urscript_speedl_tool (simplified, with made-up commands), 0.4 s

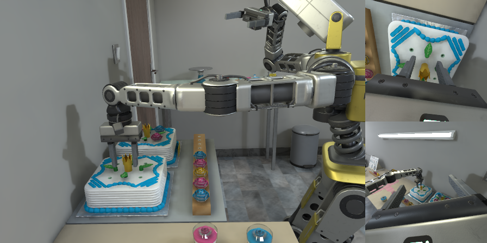R 206 -16 1121, -84 9 -53, -54 -27 80, 110. L -189 371 781, 0 100 -2, -100 0 8, 52. Base. Camera 1344, -2 31 95, 100 5 0

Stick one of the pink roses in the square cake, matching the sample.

right: speedl(in_tool([0.000, 0.000, 0.000, 0.00, 0.00, 0.00]), a=5)
right: rq_move(0)
left: speedl(in_tool([-0.089, -0.126, -0.088, -0.08, 0.37, 0.78]), a=5)
left: rq_move(134)
set_base([0.000, 0.000, 0.000])
